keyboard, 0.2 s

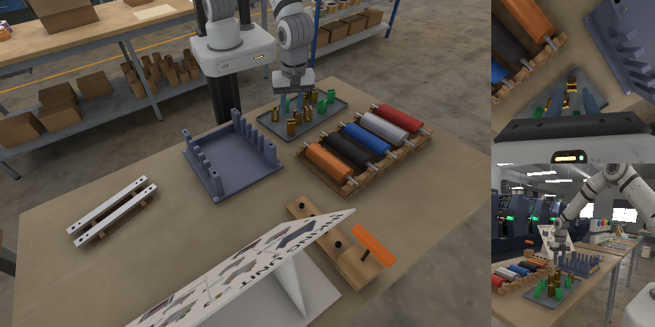R 96 451 628, 0 100 1, -100 0 0, 35. Base. Camera 552, -7 73 68, 100 9 0

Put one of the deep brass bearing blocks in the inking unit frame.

> a1 f12
